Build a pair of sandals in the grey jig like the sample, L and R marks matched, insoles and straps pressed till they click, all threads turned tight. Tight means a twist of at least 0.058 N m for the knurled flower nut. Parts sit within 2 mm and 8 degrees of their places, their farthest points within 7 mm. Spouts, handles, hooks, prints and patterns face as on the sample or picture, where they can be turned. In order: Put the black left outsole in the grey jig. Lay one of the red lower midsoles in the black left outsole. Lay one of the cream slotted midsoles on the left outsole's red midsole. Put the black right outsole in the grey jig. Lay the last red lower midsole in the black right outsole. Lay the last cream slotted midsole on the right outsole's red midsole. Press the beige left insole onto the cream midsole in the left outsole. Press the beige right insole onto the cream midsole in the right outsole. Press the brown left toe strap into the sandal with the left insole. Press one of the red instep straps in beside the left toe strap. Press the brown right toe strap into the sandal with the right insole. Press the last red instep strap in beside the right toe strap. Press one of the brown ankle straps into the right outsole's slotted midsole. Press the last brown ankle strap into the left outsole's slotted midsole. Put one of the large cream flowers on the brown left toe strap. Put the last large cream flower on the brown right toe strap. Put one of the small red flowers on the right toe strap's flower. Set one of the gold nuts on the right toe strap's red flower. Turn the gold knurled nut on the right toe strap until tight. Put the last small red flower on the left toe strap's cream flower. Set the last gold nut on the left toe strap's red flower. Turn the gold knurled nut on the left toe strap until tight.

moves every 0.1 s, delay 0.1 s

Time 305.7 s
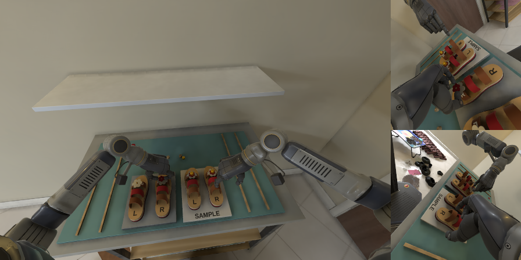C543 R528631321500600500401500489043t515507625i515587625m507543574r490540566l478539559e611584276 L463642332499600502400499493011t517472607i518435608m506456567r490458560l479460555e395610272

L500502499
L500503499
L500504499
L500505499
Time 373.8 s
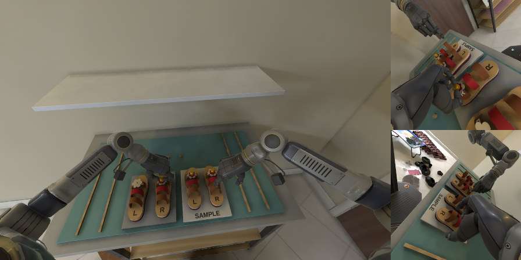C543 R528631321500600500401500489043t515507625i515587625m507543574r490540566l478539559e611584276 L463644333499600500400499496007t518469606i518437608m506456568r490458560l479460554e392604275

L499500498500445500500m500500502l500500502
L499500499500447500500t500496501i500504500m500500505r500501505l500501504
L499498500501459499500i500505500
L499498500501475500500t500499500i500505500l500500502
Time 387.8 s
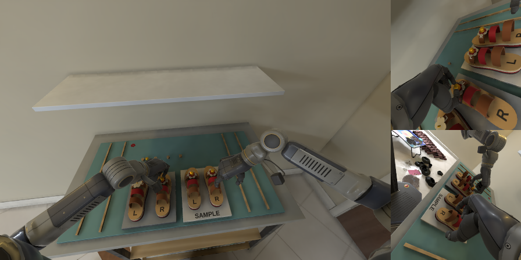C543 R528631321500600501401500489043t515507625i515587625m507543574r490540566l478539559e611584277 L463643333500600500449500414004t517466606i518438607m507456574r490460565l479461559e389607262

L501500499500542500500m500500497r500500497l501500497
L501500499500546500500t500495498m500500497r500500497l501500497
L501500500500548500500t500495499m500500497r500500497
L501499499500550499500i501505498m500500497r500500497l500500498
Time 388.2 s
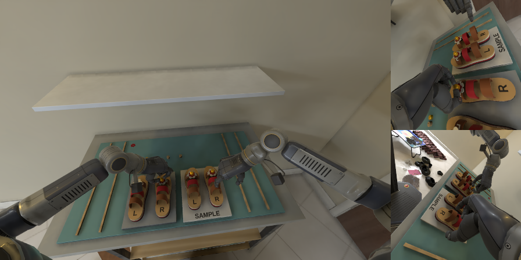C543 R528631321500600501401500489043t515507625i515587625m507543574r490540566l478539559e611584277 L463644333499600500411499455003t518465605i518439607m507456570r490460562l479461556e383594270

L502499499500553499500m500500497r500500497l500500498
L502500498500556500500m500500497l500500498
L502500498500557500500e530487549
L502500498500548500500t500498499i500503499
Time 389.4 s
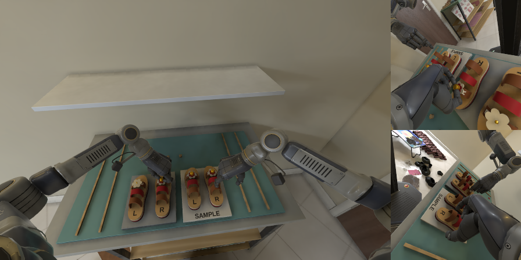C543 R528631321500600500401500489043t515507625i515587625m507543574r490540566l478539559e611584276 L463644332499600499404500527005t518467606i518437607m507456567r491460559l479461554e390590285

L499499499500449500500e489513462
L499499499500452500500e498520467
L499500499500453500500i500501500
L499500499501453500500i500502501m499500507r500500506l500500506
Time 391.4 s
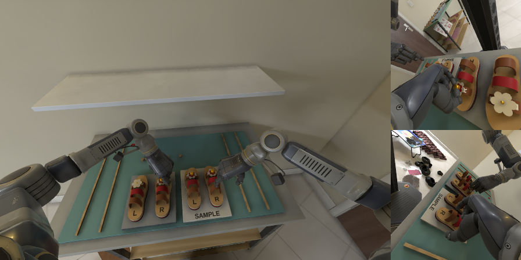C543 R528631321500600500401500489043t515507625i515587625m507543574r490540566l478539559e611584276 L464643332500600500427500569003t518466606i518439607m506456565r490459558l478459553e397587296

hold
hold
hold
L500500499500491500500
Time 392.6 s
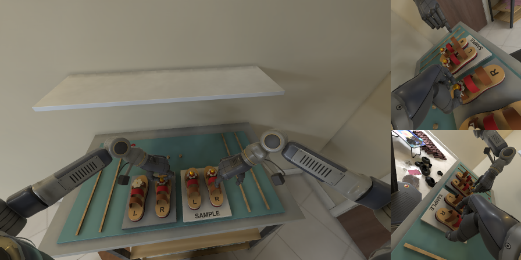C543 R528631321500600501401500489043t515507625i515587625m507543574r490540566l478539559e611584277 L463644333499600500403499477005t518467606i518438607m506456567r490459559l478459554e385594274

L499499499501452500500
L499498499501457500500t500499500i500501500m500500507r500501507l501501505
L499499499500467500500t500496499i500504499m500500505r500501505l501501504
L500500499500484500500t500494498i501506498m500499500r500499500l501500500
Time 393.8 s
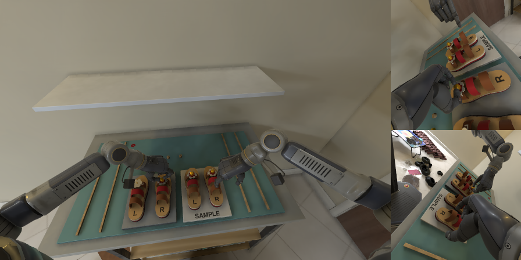C543 R528631321500600501401500489043t515507625i515587625m507543574r490540566l478539559e611584277 L463644333499600500403499476003t518465606i518439607m506456565r491459558l479460553e385594274

L502501497500557500500
L502501497499556500500t501496498m500500499r500499499l500499499e529484549
L501500497499545500500t500498499i500502499
L501500497499529500500t500501500i500499500m500500501r500500501l500500501
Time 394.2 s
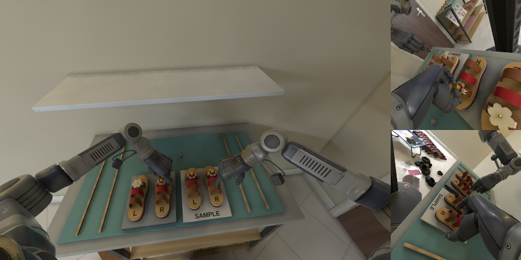C543 R528631321500600501401500489043t515507625i515587625m507543574r490540566l478539559e611584276 L464643333500600500416500554003t518465606i518439607m506455563r490458557l478459551e394589292

L500500497500509500500t500502500i500498500m500500501r500501501l500501501
L499500498500491500500
L499500499500471500500e483507478
L499500500500454500500
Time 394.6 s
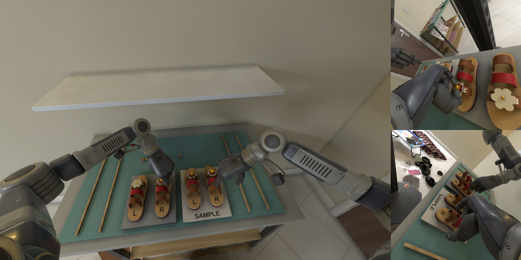C543 R528631321500600501401500489043t515507625i515587625m507543574r490540566l478539559e611584276 L464643332500600500427500568006t518467605i518438607m506455564r490459557l478459552e397588296

L498500499500446500500e473513456
L498499499500444500500
L499499499500446500500
L499499499500448500500e494521460
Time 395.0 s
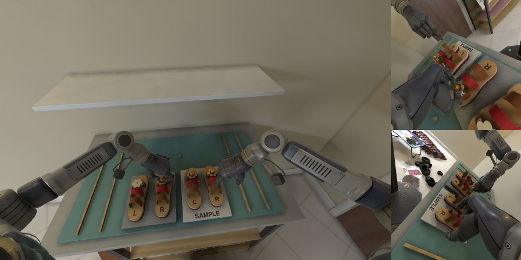C543 R528631321500600501401500489043t515507625i515587625m507543574r490540566l478539559e611584276 L463644333499600500400499500006t518468606i518437607m506455564r490459557l478459552e387593279

L499500499500450500500
L499500499501451500500e509526474
L499499499501456500500t500496501i500504501m500501510r500501509l501502507
L499498499501466500500
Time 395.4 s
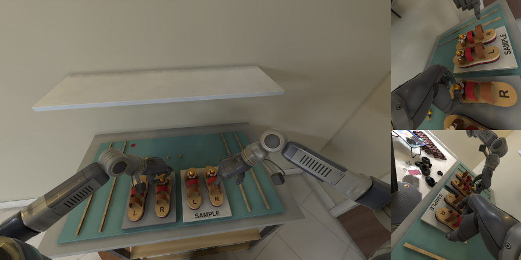C543 R528631321500600501401500489043t515507625i515587625m507543574r490540566l478539559e611584277 L463644333500600500427500432006t518468606i518437607m506455564r490459557l478459552e386602264

L499499500500482501500t500501500i500505500l501501506
L500501500500501501500t500499499i500502498
L500502500499518501500t501496497i501503497m500500498r500499498l500499499
L499501499499533501500t501493497i501504497m500500497r500500497l501500497
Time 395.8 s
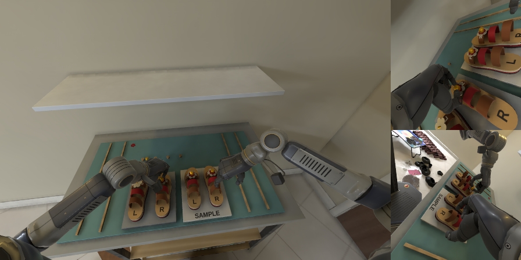C543 R528631321500600501401500489043t515507625i515587625m507543574r490540566l478539559e611584277 L463643333500600501448500414004t517468607i518440608m506456574r490460566l479461560e390608261

L500500500500543500500m500500497r500500497l501500497
L501500500500546499500i501506498m500500497r500500497l501500497
L501500500500542499500m500500497r500500497
L501500500500532499500m500500497r500500497l500500498
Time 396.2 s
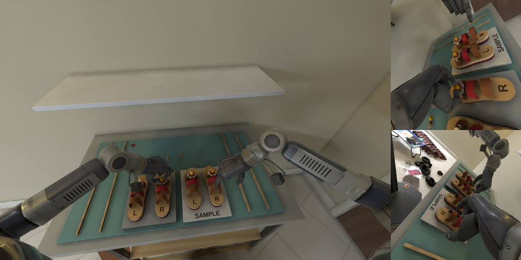C543 R528631321500600501401500489043t515507625i515587625m507543574r490540566l478539559e611584277 L463644333499600500410499456003t518466606i518440608m506456570r490460562l479461556e384596270

L501500499500520500500m500500497r500500497l500500498
L500500499500509500500
Lm500500497r500499497l500499498
hold
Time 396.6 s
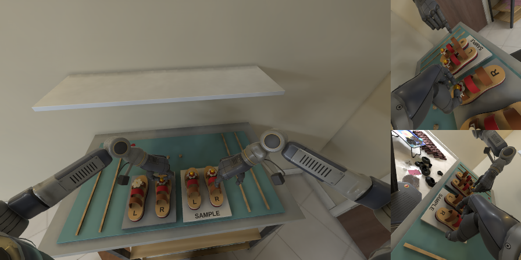C543 R528631321500600501401500489043t515507625i515587625m507543574r490540566l478539559e611584277 L463643333500600500401500488003t518466606i518440608m506456566r490460559l479460554e386594276

L500500499500500500500
Lt501496498i501504498m500500502r500501502l500500501
Lt500501500i500497500m500500503r500501503l500501502
Lt500503500i500495500m500500504r500501503l500501503
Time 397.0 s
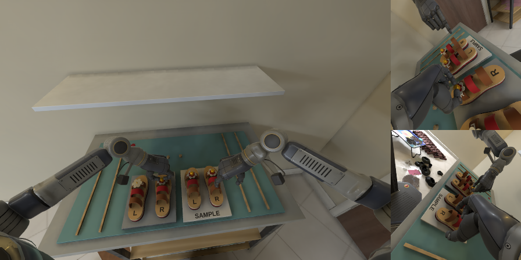C543 R528631321500600501401500489043t515507625i515587625m507543574r490540566l478539559e611584277 L463643333500600500401500488003t518466606i519440608m506456565r490460558l479460553e386594276

Lt500503500r500500503
L500500499t501502500i499498500m500500502l501500502
Lm500500502r500500502l501500502
Lt501499500i499501500m500500502
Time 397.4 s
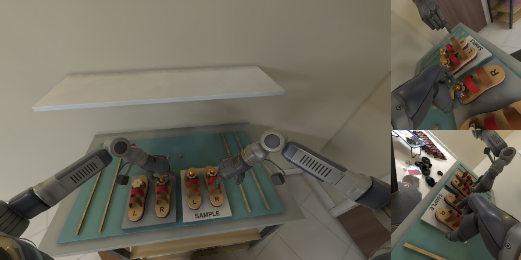C543 R528631321500600501401500489043t515507625i515587625m507543574r490540566l478539559e611584277 L463644333500600500401500488008t519469606i518435608m506456569r491460562l479461556e386594276

Lt500497499i500503499r500500501
Lt500494498i501508498m500500501r500500501l500500501
Lt500491497i502510497m500500501
Lt499492498i502509498r500500501
Lm500500501
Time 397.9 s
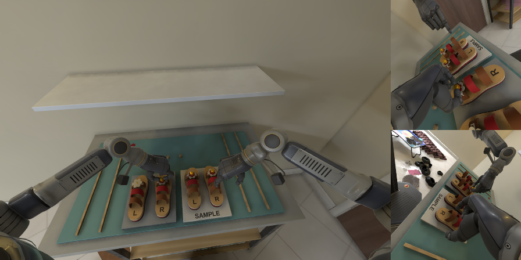C543 R528631321500600501401500489043t515507625i515587625m507543574r490540566l478539559e611584277 L463644333500600500401500488003t519466605i518440607m506457571r491460563l479461557e386594276

Lt498492497i502508497
Lt498492496
Lt497491496i502509496
Li502509496l500500501
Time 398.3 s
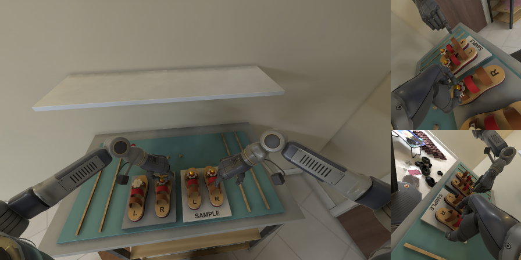C543 R528631321500600501401500489043t515507625i515587625m507543574r490540566l478539559e611584277 L463643333500600500401500488002t517465606i520440609m506457572r491460564l479461558e386594276

Lt499490497i502509496
Lt500490497i501509496m500500501r500500501
Lt500490497
Lt497499500i501501500
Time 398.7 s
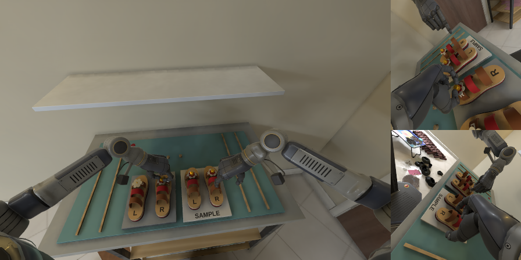C543 R528631321500600501401500489043t515507625i515587625m507543574r490540566l478539559e611584277 L463643333500600500401500488000t512464606i525442608m506457572r491460564l479461558e386594276

Lt496502500i503499500
Lt496503500i503497500
Lt500503500i501496500
Lt505503499i495495499
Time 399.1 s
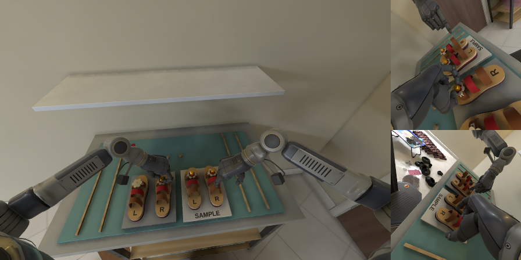C543 R528631321500600500401500489043t515507625i515587625m507543574r490540566l478539559e611584277 L463644333500600500401500488001t508465606i529441608m506457573r491460565l479461559e386594276

Lt510503499i491496499
Lt510502500i490497500
Lt507500500i494501500
Lt503496499i498506499
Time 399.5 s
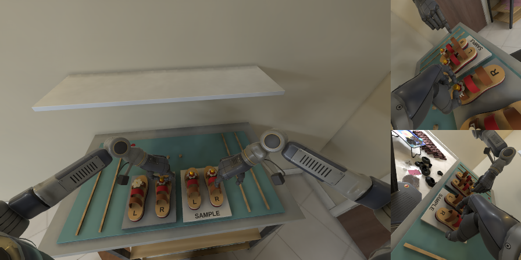C543 R528631321500600501401500489043t515507625i515587625m507543574r490540566l478539559e611584277 L463644333500600500401500488007t517468605i520436608m506457573r491460565l479461559e386594276

Lt501492498i501510498
Lt500491497i501510497
Lt498492498
Lt498492497i502508496
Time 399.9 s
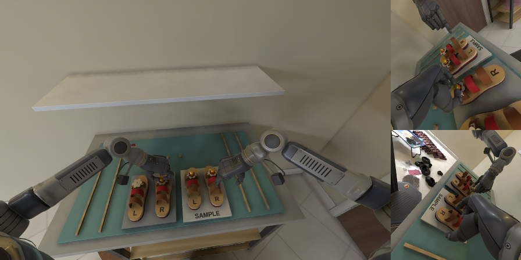C543 R528631321500600501401500489043t515507625i515587625m507543574r490540566l478539559e611584277 L463644333500600500401500488003t519466606i518440608m506457572r491460565l479461559e386594276

Lt498492497
Lt497492496i503508496
Lt497491496i503509496
Li503509496
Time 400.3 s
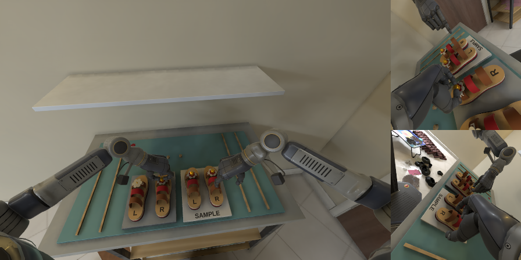C543 R528631321500600501401500489043t515507625i515587625m507543574r490540566l478539559e611584277 L463643333500600500401500488002t516465606i520440608m506457573r491460565l479461559e386594276

Lt498490497
Li500510496
hold
Lt496500500i503501500
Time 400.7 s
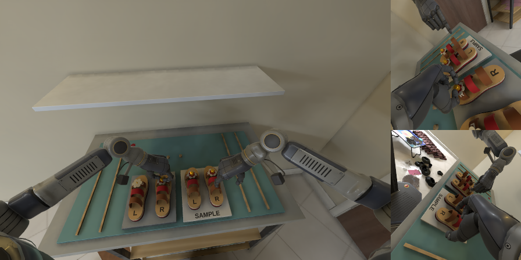C543 R528631321500600501401500489043t515507625i515587625m507543574r490540566l478539559e611584277 L463643333500600500401500488000t512464606i525441608m506457573r491460565l479461559e386594276

Lt495502499i504498499
Lt497503499i503496499
Lt503503500i498495500
Lt508503500i492495500
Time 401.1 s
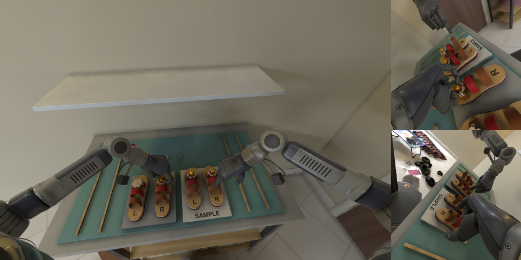C543 R528631321500600500401500489043t515507625i515587625m507543574r490540566l478539559e611584277 L463644333500600500401500488002t507465606i529440608m506457573r491460565l479461559e386594276

Lt511503500i490497500
Lt508501500i492499500
Lt504498499i496504499
Lt501494498i500508498
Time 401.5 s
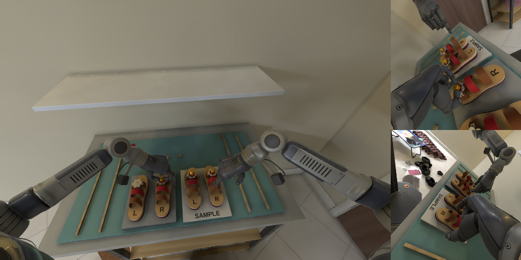C543 R528631321500600501401500489043t515507625i515587625m507543574r490540566l478539559e611584277 L463644333500600500401500488007t518468606i519436608m506457573r491460565l479461559e386594276

Lt501491497i502510497
Lt499492498i502509498
Li501508497
Lt498492497i502508496
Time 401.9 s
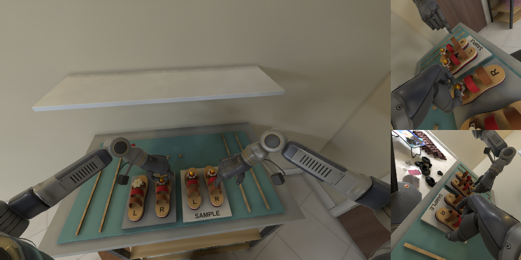C543 R528631321500600501401500489043t515507625i515587625m507543574r490540566l478539559e611584277 L463644333500600500401500488003t519466606i519440608m506457573r491460565l479461559e386594276

Lt497492496
Lt497491496i503509496
Lt497491496
Lt498490497i502509496
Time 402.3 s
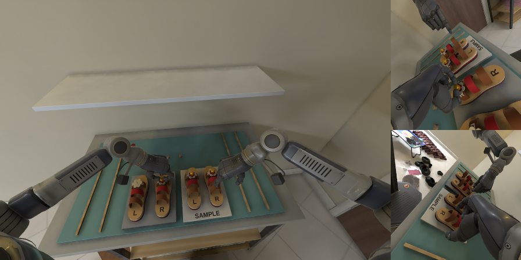C543 R528631321500600501401500489043t515507625i515587625m507543574r490540566l478539559e611584277 L463643333500600500401500488002t516465606i521440608m506457573r491460565l479461559e386594276

Lt498490497i500509496
Li499509496
Lt500493498i498507497
Lt498498499i501503498
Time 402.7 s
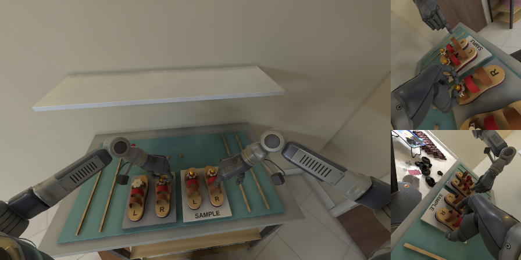C543 R528631321500600501401500489043t515507625i515587625m507543574r490540566l478539559e611584277 L463643333500600500401500488000t512463606i526442609m506457573r491460565l479461559e386594276

Lt495502499i503499499
Li503497499
Lt500503500i499495500
Lt506503500i495495500
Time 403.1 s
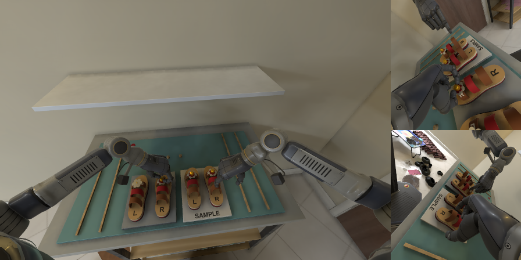C543 R528631321500600500401500489043t515507625i515587625m507543574r490540566l478539559e611584277 L463644333500600500401500488001t507464605i528441608m506457573r491460565l479461559e386594276

Lt510503500i492496500
Lt501500500i499500500
Lt499501500i499500500
Lt503504501i496499500m500500502r500500501l500500501
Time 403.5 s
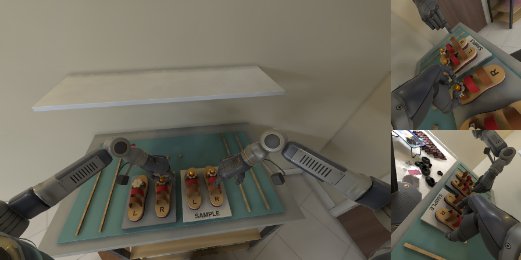C543 R528631321500600501401500489043t515507625i515587625m507543574r490540566l478539559e611584277 L463644333500600500401500488006t515467606i523436608m506457573r491460565l479461559e386594276

Lt505504501
L500500499500499500500t504504501i497498500
L500500499501494500500i498498500
L500499499501488499500
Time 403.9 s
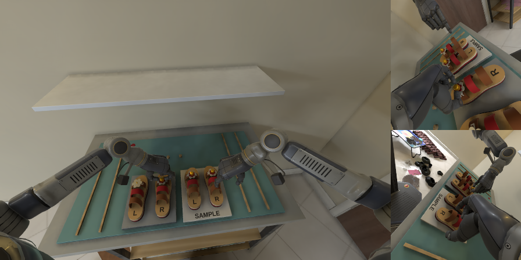C543 R528631321500600501401500489043t515507625i515587625m507543574r490540566l478539559e611584277 L463644333500600500401500487011t517471606i519435608m506457574r491460566l478461559e386595276

L500499498501483499500
L500499498501481499500
L500499499502481499500
L500500499502481499500e498504486
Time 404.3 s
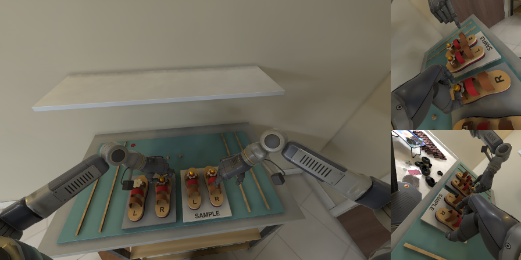C543 R528631321500600501401500489043t515507625i515587625m507543574r490540566l478539559e611584277 L463644333501600501406501465012t518472607i517433608m506457574r491460566l478461560e384597270

L500500499501481498500
L500499499501481498500
L499499499501481498500
L500500498501481498500t500495500i500505500
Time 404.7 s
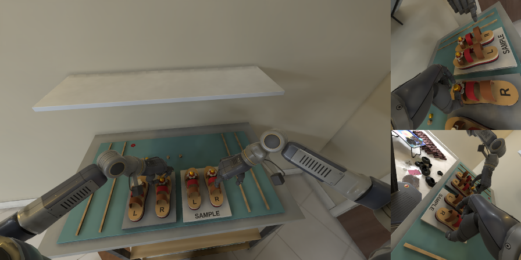C543 R528631321500600501401500489043t515507625i515587625m507543574r490540566l478539559e611584277 L463644333503600504420504440012t518472607i517433608m506457574r491460566l478461560e384600263

L500501498500483499500
L500501499500486499500i501505500
Li501505500
L500500499500498500500t500504500i501505500
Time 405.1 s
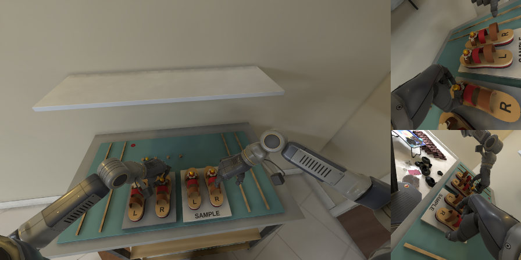C543 R528631321500600501401500489043t515507625i515587625m507543574r490540566l478539559e611584277 L463644333504600505438507422006t517468607i518438608m506457574r491460566l478461560e388607258

Lt500503499i500501499
Lt501493496i501507495m500500498r499499499l500500499
Lt502484492i503514491m500500497r500500497l501500497
Lt503480490i504518489m500500497r500500497
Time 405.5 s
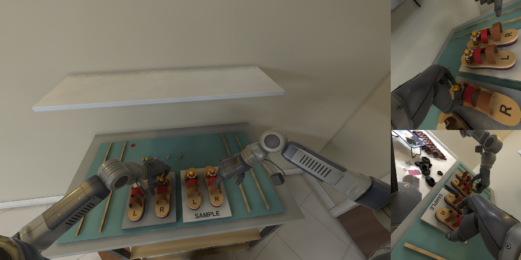C543 R528631321500600500401500489043t515507625i515587625m507543574r490540566l478539559e611584277 L463644333504600505439507421005t518469606i518441607m506457574r490460565l478461559e388607257

Lt502482490m500500497r500500497l501499497
L500500499500502500500t502480489i504520488m500500497r500500497l501500498
L500501499500508500500m500500497r500500497l500500498
L500502499500515500500i504520487m500500497r500500497l500500498
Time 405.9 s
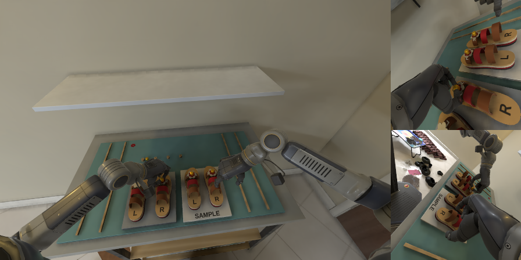C543 R528631321500600501401500489043t515507625i515587625m507543574r490540566l478539559e611584277 L463644333504600505438506422003t518467606i518441608m507456570r490460562l479460556e388607258

L500503499500518500500i504520486m500500497r500500497l500500498
L501503499500518500500e491483513
L501502498500518500500m500500497r500499498l500499498
L501502498500519500500
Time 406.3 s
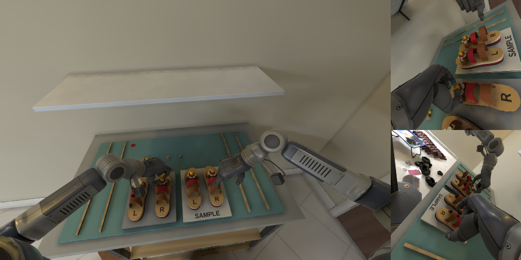C543 R528631321500600501401500489043t515507625i515587625m507543574r490540566l478539559e611584277 L463644333505600504422507438003t520466606i518441608m507456566r491460558l479460553e384600262

L501502498500519500500
L501502498500519500500m500499498r499499499l500499499
L501502498500519500500
L501502498500519500500
